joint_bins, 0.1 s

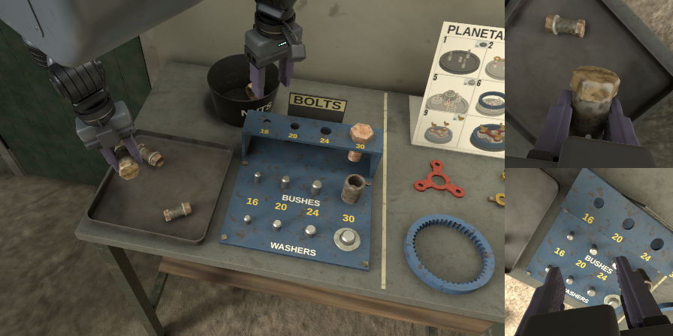R joints 75 9 -111 104 -71 -20 109, 318 -6 263, 0 0 -100, 97 -25 0, 53. L joints 28 49 -127 121 19 -56 -20, 47 144 142, 8 -20 -98, -88 44 -16, 34. Torso joints 747. Base. Camera -185 -409 804, 46 42 -78, 67 -74 1

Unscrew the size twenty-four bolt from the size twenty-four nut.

128 128 128 128 128 128 128 144 130 137 131 126 130 158 137 65 128 128 128 128
